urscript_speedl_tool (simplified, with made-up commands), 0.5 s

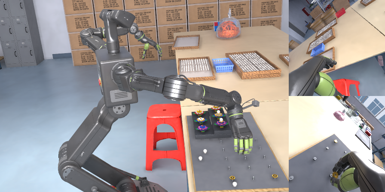R 358 765 1284, 0 100 -1, 15 -1 -99, 13, tips 15 32 124, 21 60 125, 4 60 125, -12 54 122, -28 56 109. L 1 561 2229, 0 100 0, -98 0 -21, 96, tips 15 12 123, 21 -106 124, 4 -106 125, -13 -107 122, -28 -104 102. Base. Camera 815, -3 35 94, 100 9 0

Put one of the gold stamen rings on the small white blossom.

right: speedl(in_tool([-0.051, -0.195, -0.067, 0.02, 0.00, -0.11]), a=5)
right: rq_move(230)
right: set_thumb([0.000, 0.000, 0.000])
right: set_index([0.000, 0.000, 0.000])
right: set_middle([0.000, 0.000, 0.000])
right: set_ring([0.000, 0.000, 0.000])
right: set_little([0.000, 0.000, 0.000])
left: speedl(in_tool([0.000, 0.000, 0.000, 0.00, 0.00, 0.00]), a=5)
left: rq_move(0)
left: set_thumb([0.000, 0.000, 0.000])
left: set_index([0.000, 0.000, 0.000])
left: set_middle([0.000, 0.000, 0.000])
left: set_ring([0.000, 0.000, 0.000])
left: set_little([0.000, 0.000, 0.000])
set_base([0.000, 0.000, 0.000])
